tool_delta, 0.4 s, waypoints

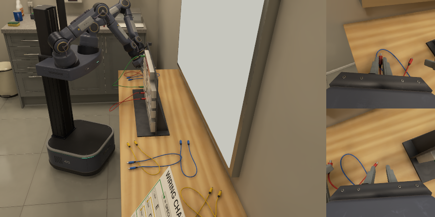R -96 875 1973, 51 86 -8, -16 0 -99, 30. L -50 883 2139, 59 75 -30, -34 -11 -94, 11. Base. Camera 950, 2 51 86, 100 -4 0

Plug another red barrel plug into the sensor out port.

R497471499472506545500 L539457511486498501490 B500500500
